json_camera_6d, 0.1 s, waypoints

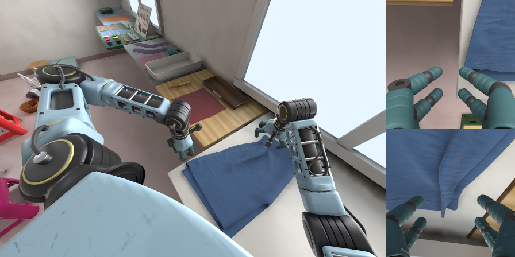R 328 40 556, 20 41 89, -76 -51 40, 74, tips 18 -46 132, 19 45 131, -19 45 131, -19 -45 131. L -46 99 542, -1 62 79, 55 66 -51, 22, tips 18 19 131, 19 -19 131, -19 -19 131, -19 19 131. Base. Head 35 52. Camera 559, 0 -61 -79
{"right": {"position": [0.328, 0.040, 0.556], "rotation": [-0.624, 0.752, -0.210, -0.756, -0.515, 0.404], "gripper": 0.074, "thumb": [0.018, -0.046, 0.132], "index": [0.019, 0.045, 0.131], "middle": [-0.019, 0.045, 0.131], "ring": [-0.019, -0.045, 0.131]}, "left": {"position": [-0.046, 0.099, 0.542], "rotation": [0.832, -0.432, 0.347, 0.554, 0.659, -0.509], "gripper": 0.022, "thumb": [0.018, 0.019, 0.131], "index": [0.019, -0.019, 0.131], "middle": [-0.019, -0.019, 0.131], "ring": [-0.019, 0.019, 0.131]}, "base": [0.000, 0.000, 0.000], "head": [0.609, 0.906]}

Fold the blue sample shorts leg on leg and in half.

{"right": {"position": [0.361, 0.024, 0.573], "rotation": [-0.621, 0.755, -0.211, -0.760, -0.513, 0.400], "gripper": 0.032, "thumb": [0.018, -0.025, 0.131], "index": [0.019, 0.023, 0.130], "middle": [-0.019, 0.023, 0.130], "ring": [-0.019, -0.023, 0.130]}, "left": {"position": [-0.044, 0.113, 0.550], "rotation": [0.826, -0.359, 0.433, 0.554, 0.659, -0.509], "gripper": 0.023, "thumb": [0.018, 0.020, 0.132], "index": [0.019, -0.021, 0.131], "middle": [-0.019, -0.020, 0.131], "ring": [-0.019, 0.019, 0.131]}, "base": [0.000, 0.000, -0.001], "head": [0.603, 0.904]}
